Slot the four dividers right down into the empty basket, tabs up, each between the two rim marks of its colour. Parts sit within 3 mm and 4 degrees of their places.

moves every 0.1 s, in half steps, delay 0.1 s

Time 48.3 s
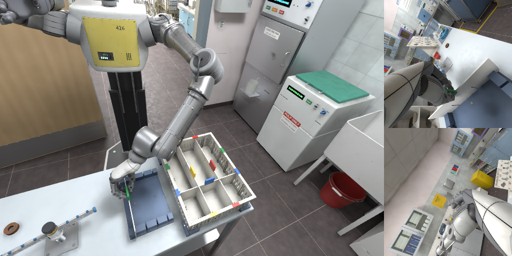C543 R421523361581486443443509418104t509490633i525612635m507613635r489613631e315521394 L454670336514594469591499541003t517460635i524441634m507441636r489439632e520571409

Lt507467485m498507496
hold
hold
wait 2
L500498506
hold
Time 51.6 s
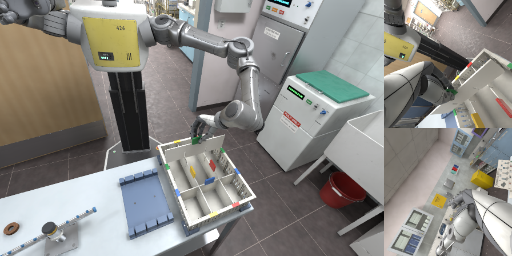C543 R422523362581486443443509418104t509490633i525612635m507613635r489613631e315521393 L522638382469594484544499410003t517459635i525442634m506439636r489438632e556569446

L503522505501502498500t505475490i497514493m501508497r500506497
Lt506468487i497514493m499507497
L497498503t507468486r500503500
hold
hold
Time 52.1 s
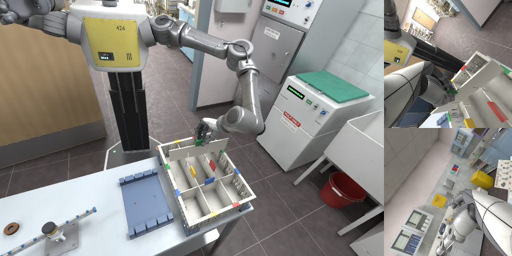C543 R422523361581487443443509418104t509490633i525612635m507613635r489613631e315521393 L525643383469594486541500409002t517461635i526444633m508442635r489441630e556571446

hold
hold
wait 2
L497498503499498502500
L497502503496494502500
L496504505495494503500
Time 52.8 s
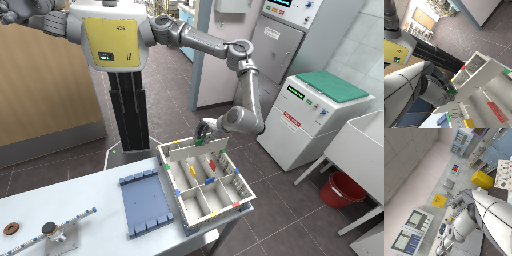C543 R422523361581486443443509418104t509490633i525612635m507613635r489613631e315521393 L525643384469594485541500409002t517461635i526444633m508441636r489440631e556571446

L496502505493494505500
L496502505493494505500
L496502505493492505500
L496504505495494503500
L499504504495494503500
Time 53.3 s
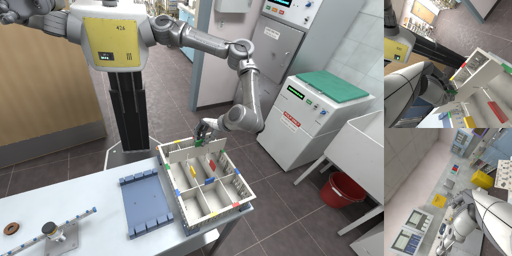C543 R422523362581486443443509418104t509490633i525612635m507613635r489613631e315521393 L525644384466592479547497412002t517461635i526444633m508441636r489440631e558572450

L497502503
L497502503
L496500502499498502500
hold
hold
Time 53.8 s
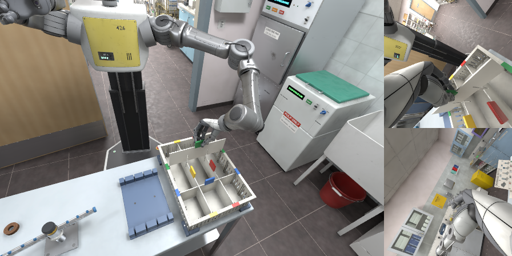C543 R422523362581486443443509418104t509490633i525612635m507613635r489613631e315521393 L525646384465590475550495413002t517461635i526444633m508441636r489440631e559573452

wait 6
L496496502
hold
hold
hold
L496498502
hold
L496498502501502498500
L496498502
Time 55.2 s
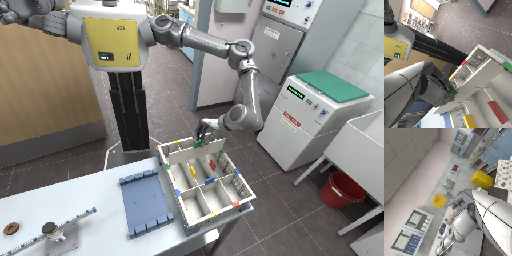C543 R422523362581486443443509418104t509490633i525612635m507613635r489613631e315521393 L524646384465590475550495413002t517461635i526444633m508441636r489440631e559573452

L494504500
L496514502
L497518503
L497520503
L499518502
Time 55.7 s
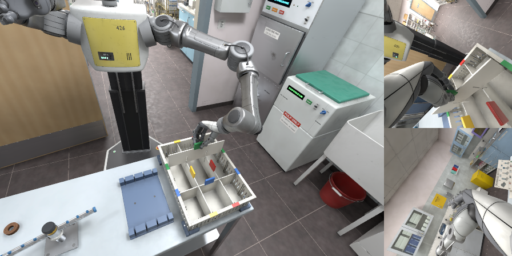C543 R422523362581486443443509418104t509490633i525612635m507613635r489613631e315521393 L524649384465591476549496413002t517461635i526443633m508441636r489440631e559575451

L499520502
L497526503e493512489
L496538502e490516487
L496550502
L496560502
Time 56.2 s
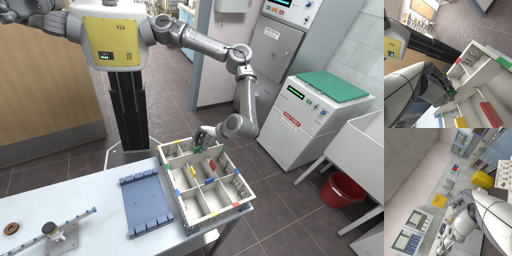C543 R422523362581486443443509418104t509490633i525612635m507613635r489613631e315521393 L524657384465591476549496413002t517461635i526443633m508441636r489440631e558577450

L497554503
L499544502
L497528500
L496518502
L497510503
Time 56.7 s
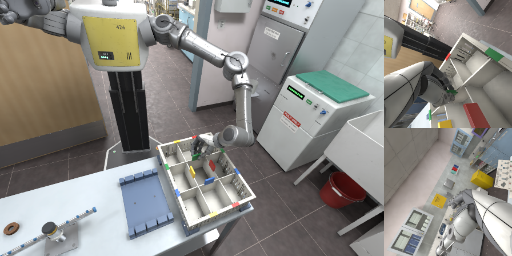C543 R422523361581487443443509418104t509490633i525612635m507613635r489613631e316521393 L524669384465591476549496413002t517461635i526443633m508441636r489440631e556585448

L497508503
L499502502498500499500
L499502502
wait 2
L497500500t501496499i499503499m499500500r500499500
L497498500t500499500i500501500m500501500r500500501
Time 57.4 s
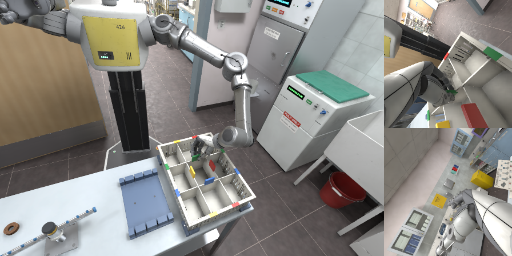C543 R422523362581486443443509418104t509490633i525612635m507613635r489613631e316521393 L524670384466591475549495413002t517461635i526443633m507441636r489440631e555586448

Lt500501500i500499500m500499500r500499500
L499494502
L497478503i500499500m500499500r500499499
L497456503t500500499i500499500m500499500r500498500
L496430505t499504499i500495500m500495500r500495500
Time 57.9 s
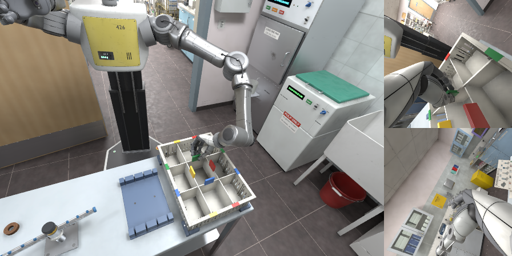C543 R422523361581487443443509418104t509490633i525612635m507613635r489613631e316521393 L524668384466591475549495413007t516463635i526441634m507440636r489439631e556585448

L495414512t499507499i500488501m500490499r500492500
L495404527t499509500i500485502m500488500r500489500
L492402543t499509500i499485502m499488500r500489500
L490408562t499509500i499487501m499489500r500489500
L487422578t498510500i499488500m499490500r500489500
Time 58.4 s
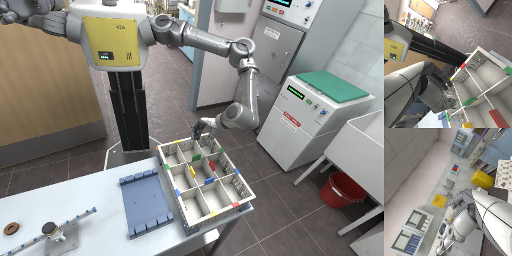C543 R422523362581486443443509418104t509490633i525612635m507613635r489613631e316521393 L523646390466591475549494413033t515474634i526424636m507425636r489425631e561572456

L487436581i500493500m500493500
L490446575i500498500
L492460556i500501500
L493472539
L493486520
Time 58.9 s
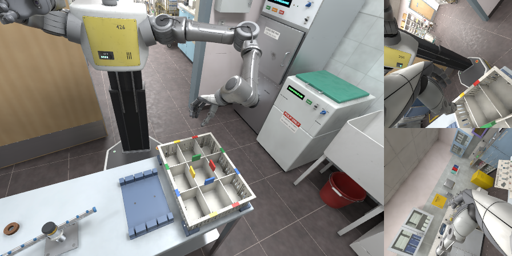C543 R422523362581486443443509418104t509490633i525612635m507613635r489613631e315521393 L521632407466591475549494413050t513482634i525416636m507416636r489416631e566561473

L496494507502500501500
hold
hold
hold
hold
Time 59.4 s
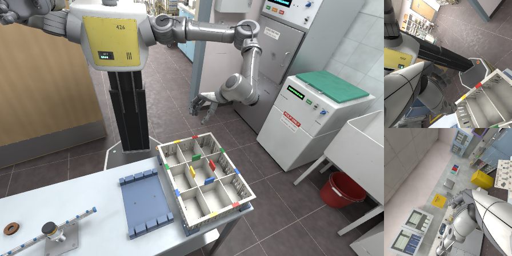C543 R422523361581487443443509418104t509490633i525612635m507613635r489613631e315521393 L521631408466591475549495413050t513482634i525416636m507416636r489416631e566559475

hold
hold
hold
hold
hold
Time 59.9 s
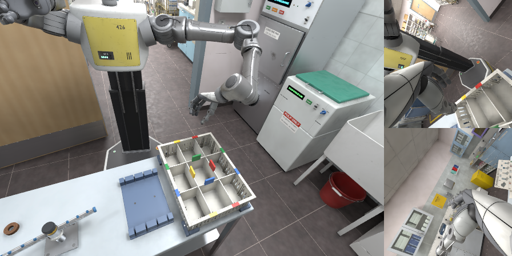C543 R422523362581486443443509418104t509490633i525612635m507613635r489613631e315521393 L521631408466591475549495413050t513482634i525416636m507416636r489416631e566559475

done
